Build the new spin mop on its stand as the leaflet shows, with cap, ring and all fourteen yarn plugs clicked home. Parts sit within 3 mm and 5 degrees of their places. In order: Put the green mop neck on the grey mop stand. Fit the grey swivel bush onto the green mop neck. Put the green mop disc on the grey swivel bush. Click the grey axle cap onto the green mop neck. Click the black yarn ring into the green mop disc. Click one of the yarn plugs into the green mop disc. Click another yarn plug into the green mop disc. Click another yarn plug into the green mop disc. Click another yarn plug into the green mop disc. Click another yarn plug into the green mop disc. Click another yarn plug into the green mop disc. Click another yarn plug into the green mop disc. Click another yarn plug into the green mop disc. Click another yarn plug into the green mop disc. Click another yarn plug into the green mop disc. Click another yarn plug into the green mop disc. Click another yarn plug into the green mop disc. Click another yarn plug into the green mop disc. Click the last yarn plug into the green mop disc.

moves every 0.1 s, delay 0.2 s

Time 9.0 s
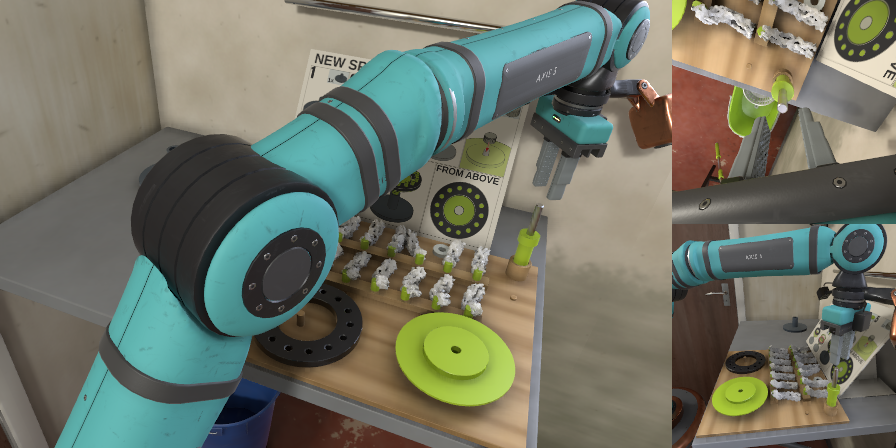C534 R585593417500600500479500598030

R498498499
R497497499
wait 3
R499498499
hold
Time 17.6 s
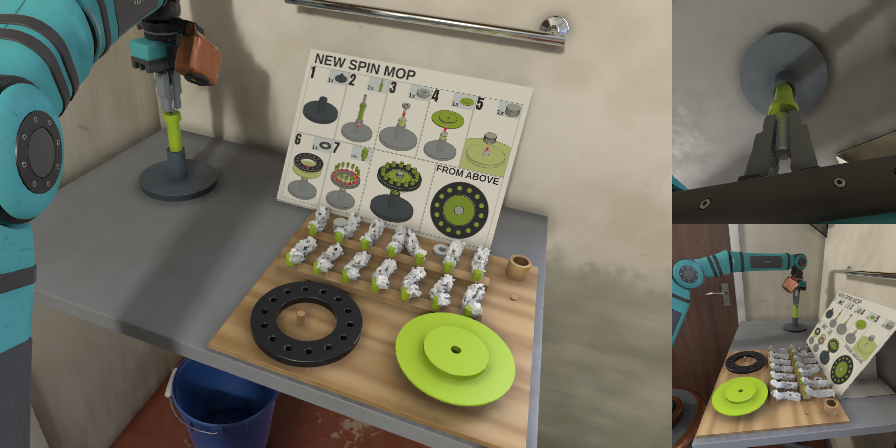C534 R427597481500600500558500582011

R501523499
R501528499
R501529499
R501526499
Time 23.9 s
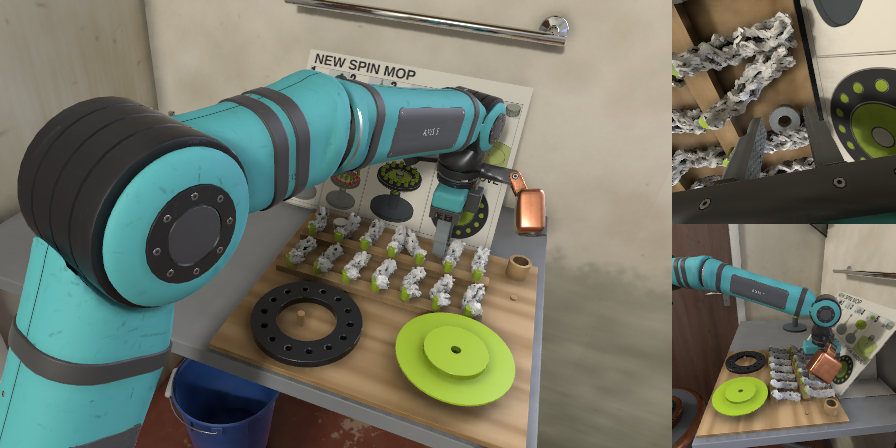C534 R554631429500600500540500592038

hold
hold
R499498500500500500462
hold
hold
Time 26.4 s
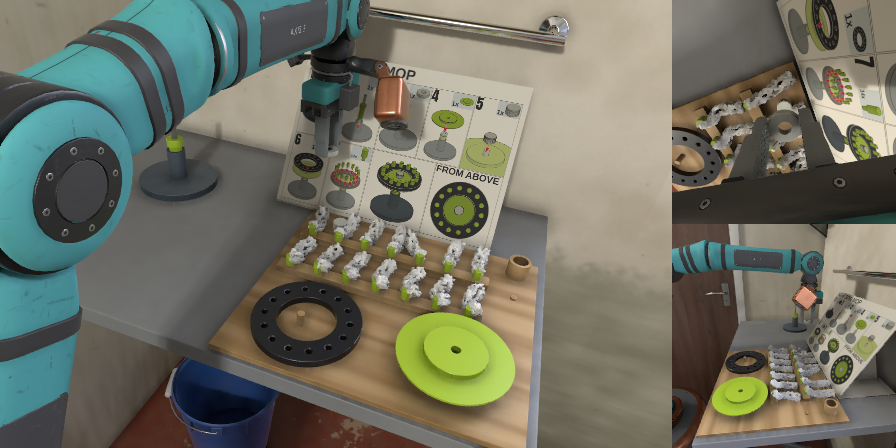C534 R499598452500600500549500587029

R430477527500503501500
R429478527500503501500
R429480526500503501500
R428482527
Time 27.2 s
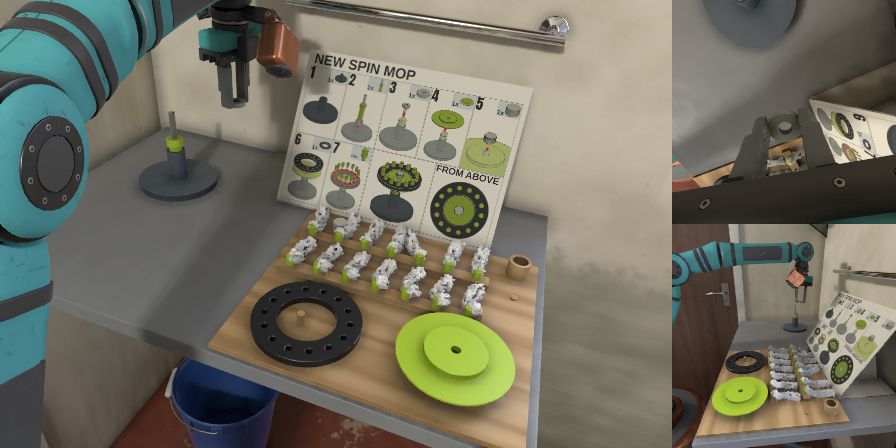C534 R457587469500600500554500584029

R432501526
R441502522501502501500
R454503517
R469501510
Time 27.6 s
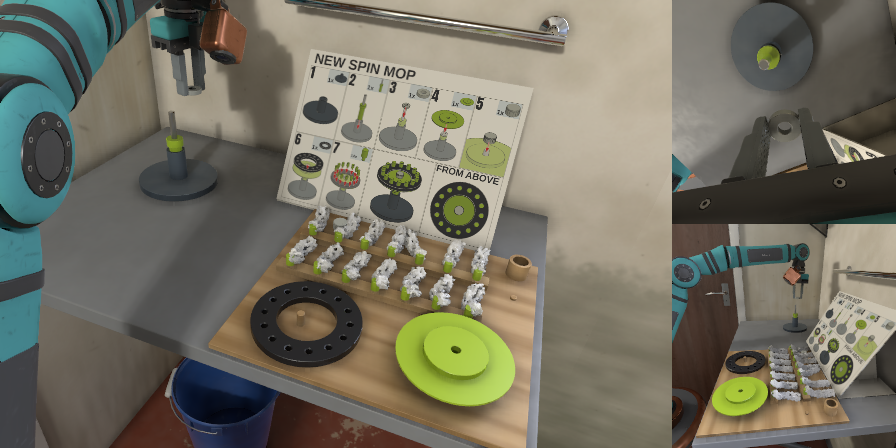C534 R436586478500600499556500583029

R483500505500501501500
hold
R498499500
hold
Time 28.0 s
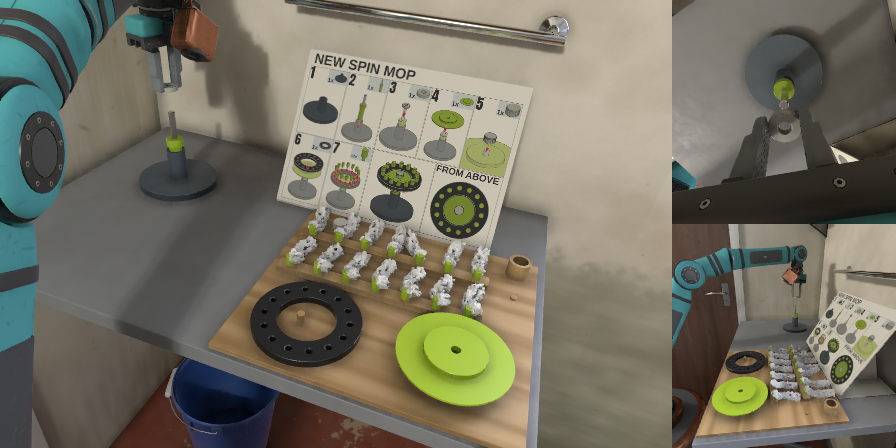C534 R426587482500600500557500582029

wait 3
R502498498
R503498498
hold
hold
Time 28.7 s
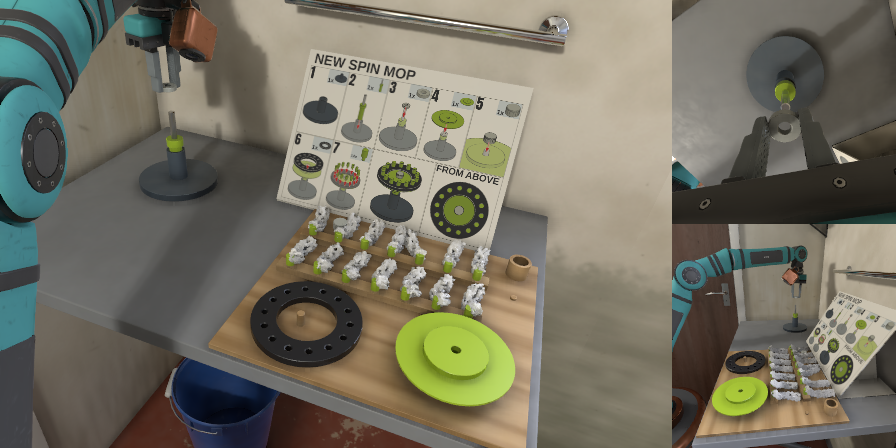C534 R425587482500600500558501582029

hold
hold
R501505498
R501510498
R501516498
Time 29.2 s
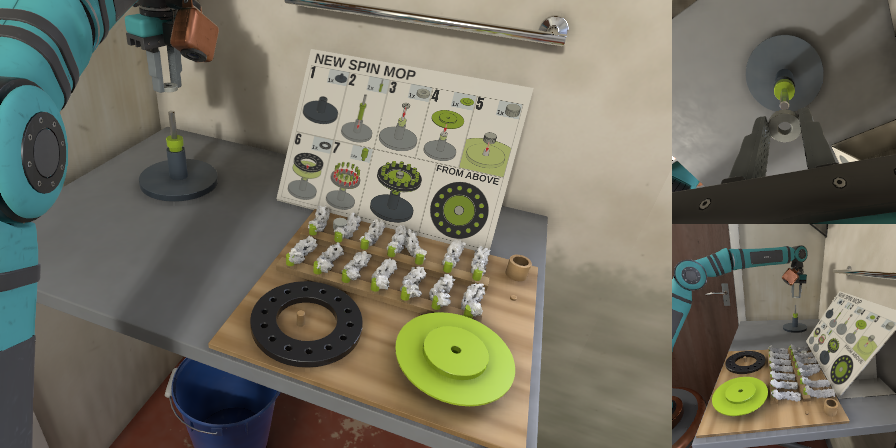C534 R426587482500600500558501582029

R501519499
R501520499
R501519499
R500515499
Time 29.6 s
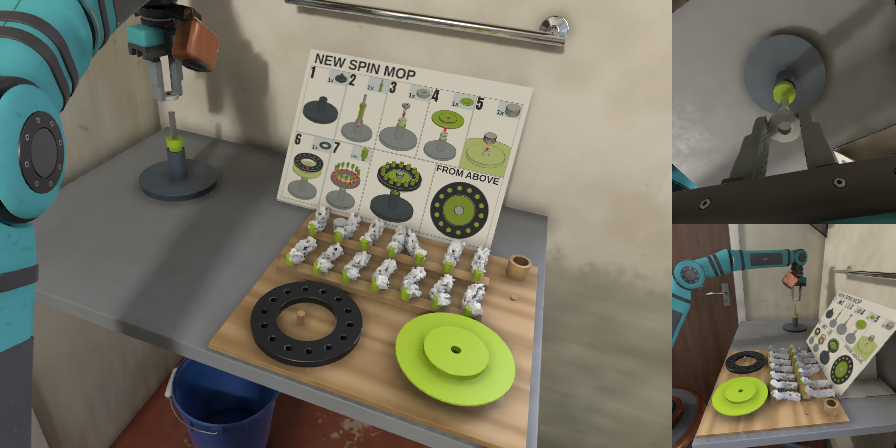C534 R426592482500600500558501582029

R500512499
R500510499
R501509499
R501508498
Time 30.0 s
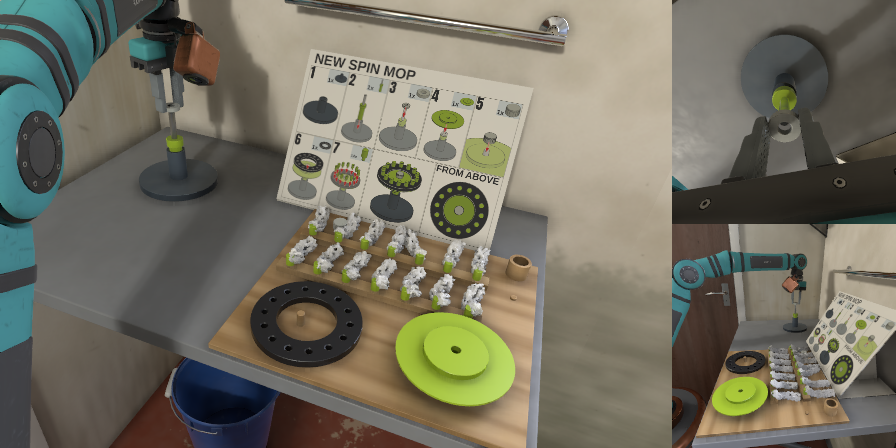C534 R426597482500600500558501582029

R501507498
R501505498
hold
hold
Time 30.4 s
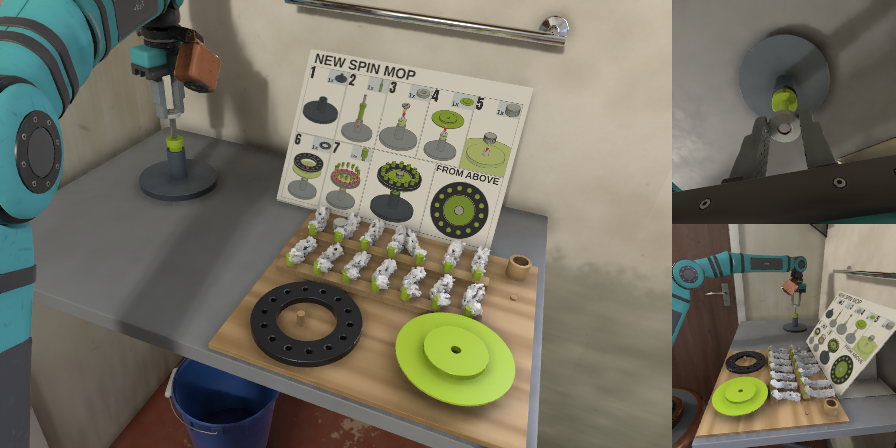C534 R426600482500600500558501582029

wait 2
R500504499
R500510499
R500518499
R501523499
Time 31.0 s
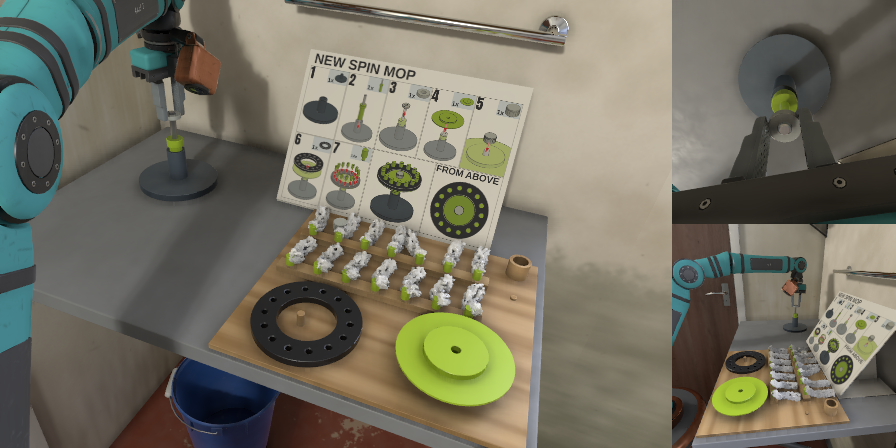C534 R426601482500600500558501582029

R501524499
R501522499
R501515499
R500508499501500500513
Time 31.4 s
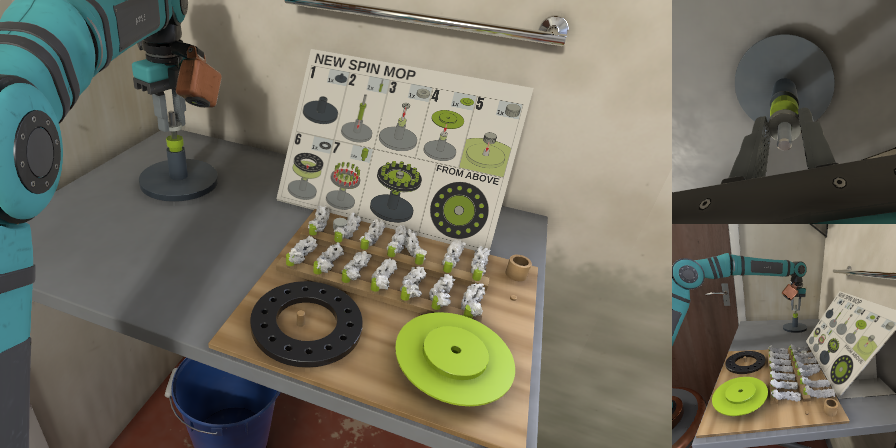C534 R426607482500600499558501582029

hold
hold
hold
R501497498
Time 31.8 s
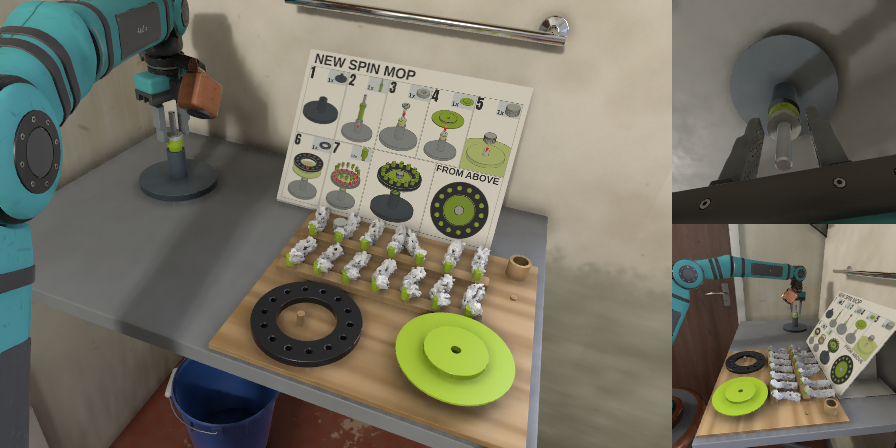C534 R426611482500600500558500582042

R501490498
R501480498
R501463498
R504451496
R516452485
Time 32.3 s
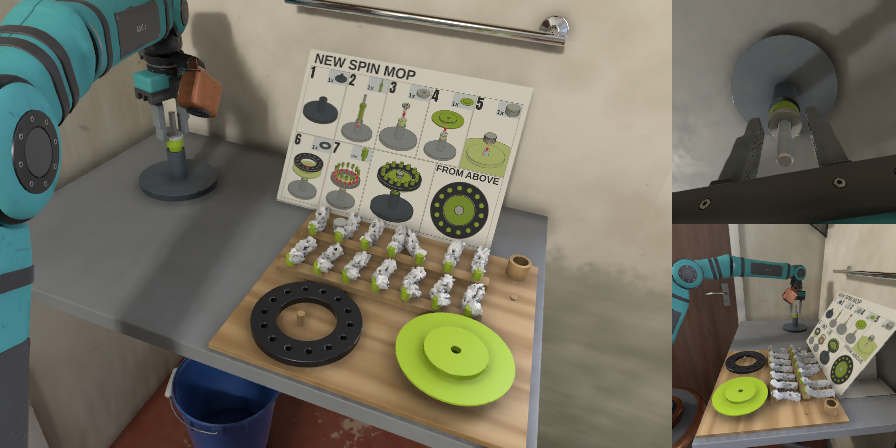C534 R426610482500600500558500582042

R530463471
R544479458
R551492450500500500503
R555499448
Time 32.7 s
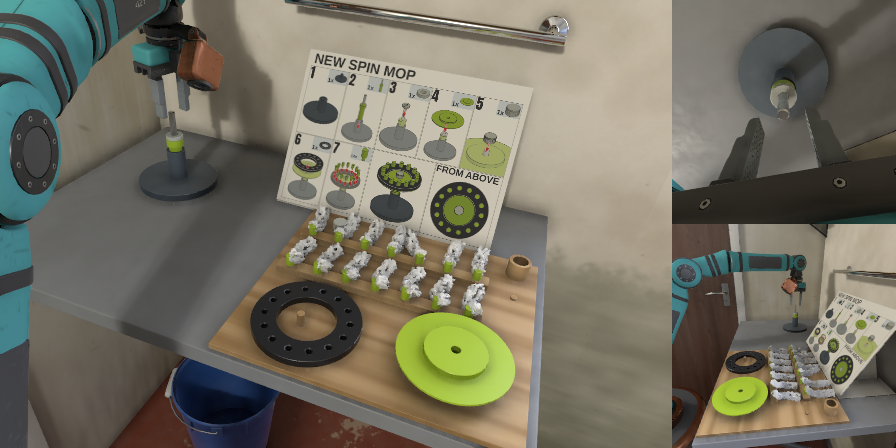C534 R429597479500600500558500582042

R555503447499500499504
R556504446
R556504446499500499504
R557504446
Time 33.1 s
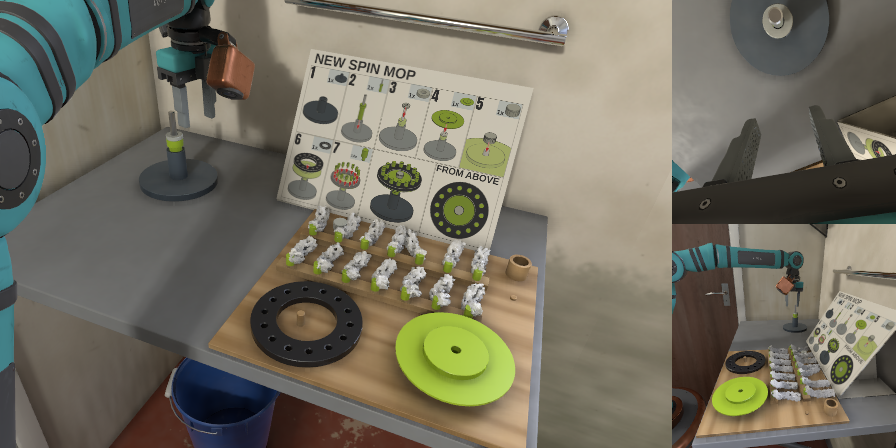C534 R444595464499600500558500582049

R556504446500500500504
R556505445
R556505445500500500504
R556504445
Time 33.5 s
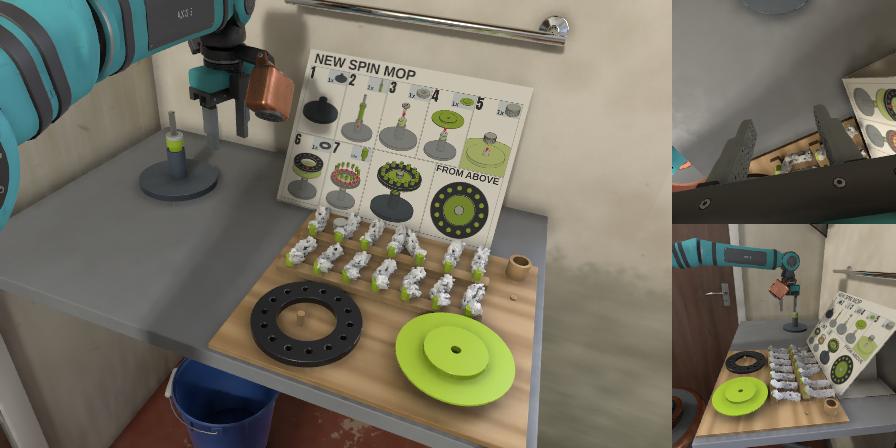C534 R461597448500600500558500582057

R556504446500500499504
R556504446
R556504446500500499504
R556505446
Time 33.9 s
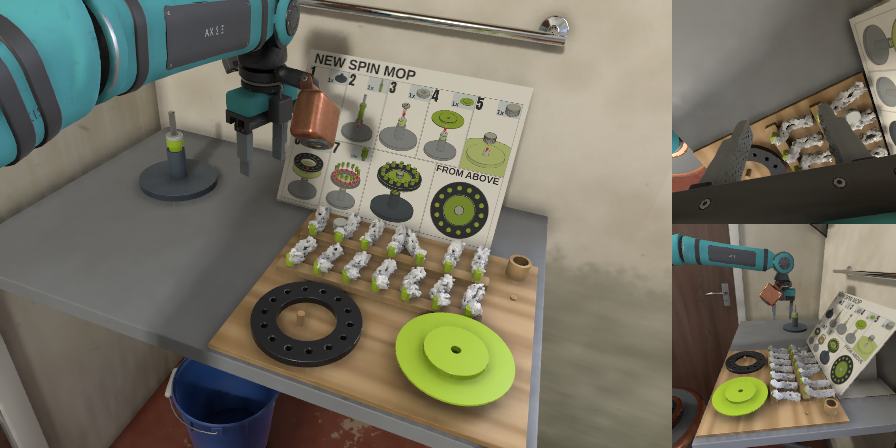C534 R478599432499600500557500582065

R556505446499500499503
R556505446
R556504446499501499504
R555504446
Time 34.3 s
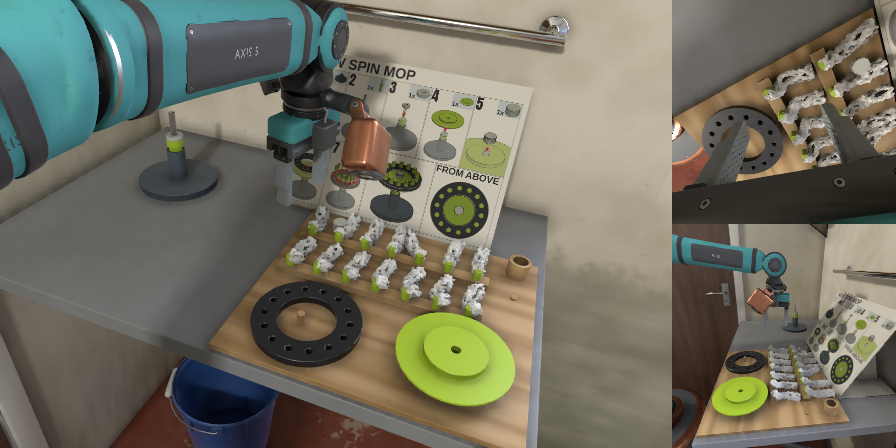C534 R495601416499600500557500582072

R555504446500500499504
R555504446500500499500
R556504446500500499504
R556505446
